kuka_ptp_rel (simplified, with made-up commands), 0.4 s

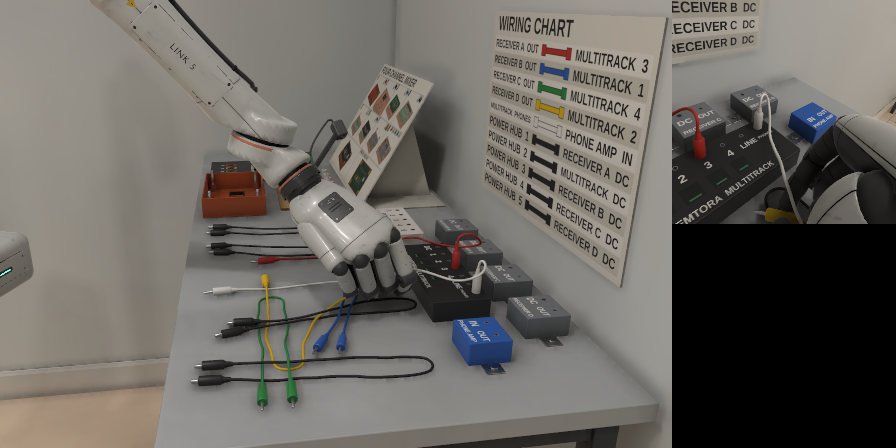R joints -26 37 102 -88 30 139, 735 244 17, 28 31 -91, 75 -66 0, 0, tips 24 51 154, 26 79 156, 9 63 92, -14 59 82, -31 58 75. Torso joints 449. Base. Camera 839 -590 422, -20 92 -34, 98 21 0

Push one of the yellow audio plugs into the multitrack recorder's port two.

PTP_REL {A1 -3.47, A2 2.88, A3 -3.21, A4 3.05, A5 7.43, A6 1.04}
SET_ring({ring_x 0.3, ring_y 1.3, ring_z -0.9})
